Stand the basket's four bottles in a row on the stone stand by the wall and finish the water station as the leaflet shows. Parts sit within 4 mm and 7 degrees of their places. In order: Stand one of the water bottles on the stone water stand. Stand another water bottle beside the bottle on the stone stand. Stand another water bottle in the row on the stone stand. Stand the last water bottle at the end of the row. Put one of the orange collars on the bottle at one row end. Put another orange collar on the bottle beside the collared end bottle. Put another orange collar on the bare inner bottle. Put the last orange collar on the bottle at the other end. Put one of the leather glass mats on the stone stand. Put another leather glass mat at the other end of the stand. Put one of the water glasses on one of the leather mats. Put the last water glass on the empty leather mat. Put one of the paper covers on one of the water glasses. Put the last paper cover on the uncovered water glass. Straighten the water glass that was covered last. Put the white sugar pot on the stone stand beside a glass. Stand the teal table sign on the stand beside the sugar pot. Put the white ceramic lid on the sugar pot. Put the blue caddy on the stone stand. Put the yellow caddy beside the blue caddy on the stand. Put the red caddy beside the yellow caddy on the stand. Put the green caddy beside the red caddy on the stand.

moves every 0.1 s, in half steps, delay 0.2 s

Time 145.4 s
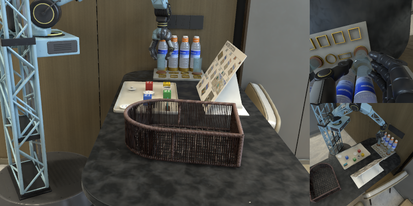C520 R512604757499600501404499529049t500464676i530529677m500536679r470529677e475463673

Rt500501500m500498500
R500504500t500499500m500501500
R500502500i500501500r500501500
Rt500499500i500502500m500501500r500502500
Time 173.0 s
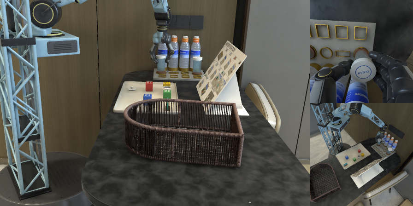C520 R512608757500600500400500502047t500466675i530529677m500536679r470529677e478468671

R503500498499500506500t500508499i500499500m500491498r500499500
R506502498501500507500t500508498i500498500r500498500
R508504497
R503506500500500503500t500505499m500494499
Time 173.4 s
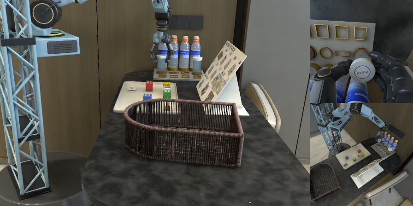C520 R513608757498600500400498502047t500466676i530529677m500536679r470529678e479470670

R500506500t500501500i500501500m500498500r500501500
R500504500t500499500m500499500
Rt500499500i500502500m500500499r500502500
R497502500t500499500i500502500r500502500
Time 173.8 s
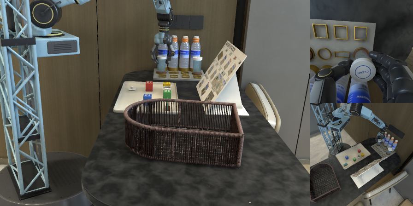C520 R513609756496600500400496502048t500466676i530528677m500537679r470528678e480472670

Rt500499500i500503500m500501500r500502500
R499498498t500496500i500504500m500503500r500504500
Rt500492500i500508500m500507500r500509500
Rt500490500i500511501m500508500r500512501
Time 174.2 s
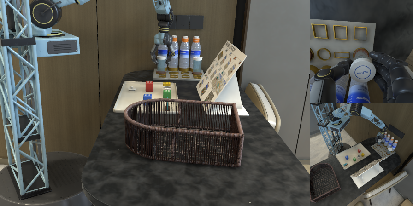C520 R513609756496600500400496502051t500464676i530531678m500538679r470531678e480471670

Rt500491500i500511501m500508500r500511501
Ri500508500m500504500r500507500
Rm500501500
R498496501m500499500
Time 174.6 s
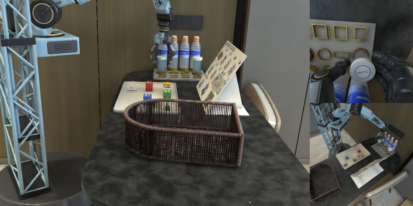C520 R513609756496600500400496502068t500455676i530543678m500546679r470543679e480471670

R496476501r500501500e497492490
R494452502e489478486
R494436499
R497430500t500502500i500498500m500498499r500498500
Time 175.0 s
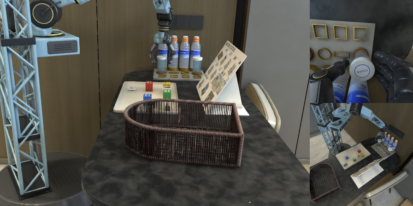C520 R513606756496600500400496502070t500453676i530545678m500546679r470545678e479469668

R499434496t500505500i500495500m500495499r500495500
R502442486m500495500
R502460460501502502500t500505500i500495500m500495500r500495500
R504472434503502500500t500505500i500495500m500495500r500495500
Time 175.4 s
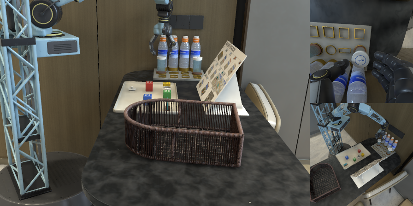C520 R512592756496600500400496502065t500455676i530543678m500543678r470542678e475461665

R506484404507504499500t500501500i500499500m500499500r500499500
R507494385510504500500t500504499i500498500m500498500r500498499e479468395
R506504374513504500500t500502500i500498500m500498500r500498500e475472390
R507510373513504500500t500503500r500498500e467472396
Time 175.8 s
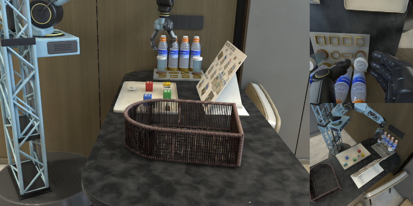C520 R513587740497600504400497504057t500459676i530539678m500539678r470538678e470454648

R506514374512506499500t500500501i500499500m500499500r500500501e467480399
R506518374512506499500t500501500m500499500r500499500e469490395
R507522373513504497500
R507524375513504497500
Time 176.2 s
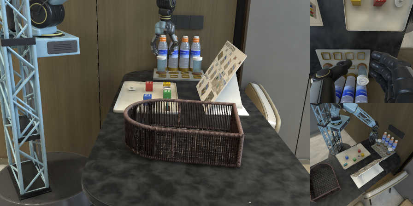C520 R514589714499599513400498508053t500461676i530537678m500537678r470537678e463449627

R507528375513506497500
R507532373513506497500
R506536371513506497500
R505540372513504497500
